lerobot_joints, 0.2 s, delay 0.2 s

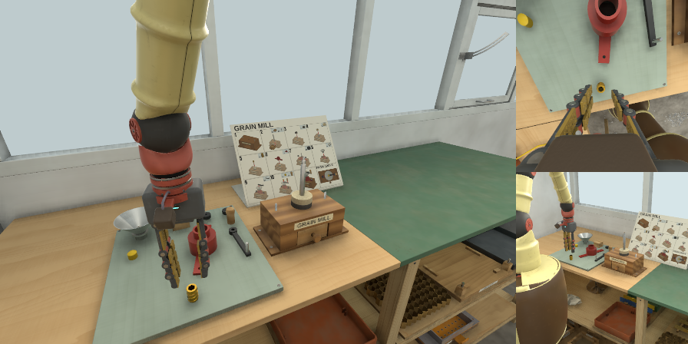R joints -2 26 32 91 -1 31 35, 589 20 79, -2 -1 -100, -53 -85 2, 40. Torso joints 342. Base. Camera 231 163 428, 68 -63 -38, -69 -73 -2
{"j1.pos": -2.1, "j2.pos": 26.2, "j3.pos": 32.1, "j4.pos": 91.0, "j5.pos": -0.7, "j6.pos": 31.4, "j7.pos": 34.9, "grip.pos": 31, "t1.pos": 342.4, "forward.pos": 0.0, "left.pos": 0.0, "turn_left.pos": 0.0}

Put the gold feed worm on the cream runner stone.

{"j1.pos": -2.2, "j2.pos": 27.1, "j3.pos": 32.6, "j4.pos": 90.5, "j5.pos": -0.4, "j6.pos": 30.1, "j7.pos": 34.6, "grip.pos": 31, "t1.pos": 342.5, "forward.pos": 0.0, "left.pos": 0.0, "turn_left.pos": 0.0}
